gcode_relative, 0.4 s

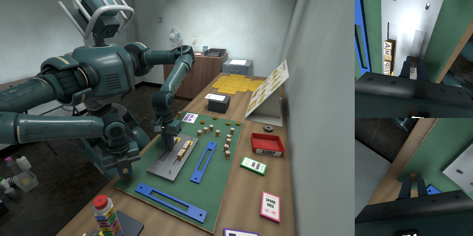R 344 -289 38, 0 0 -100, 64 77 0, 16. L 408 -99 52, 7 0 -100, -100 -2 -7, 16. Base. Camera 697 -571 511, -40 77 -51, 89 45 -2

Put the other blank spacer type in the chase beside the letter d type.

T1 G91 G1 X0.0 Y0.0 Z0.0 A0.0 B0.0 C0.0 S0.0
T2 G91 G1 X2.9 Y1.7 Z-3.5 A-0.4 B3.0 C-0.1 S0.0
